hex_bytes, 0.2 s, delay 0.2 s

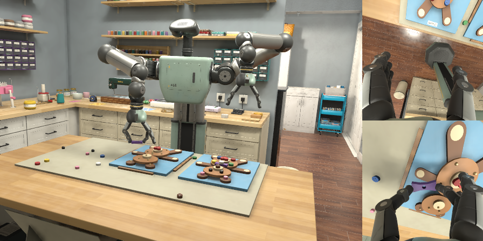R -193 369 1370, 0 100 0, 99 0 12, 46, tips 0 -29 145, 23 80 144, 0 34 146, -23 81 144. L 310 190 1459, 0 100 0, -98 0 21, 126, tips 0 76 145, 23 -74 147, 0 -74 147, -23 -74 147. Base. Camera 1324, 1 19 98, 100 -4 0

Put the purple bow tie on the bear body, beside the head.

77B9728307FB7EF9D7C048008008008008008008008008008008008008017FB802800800800000800800800800800800800800800800800800800800800
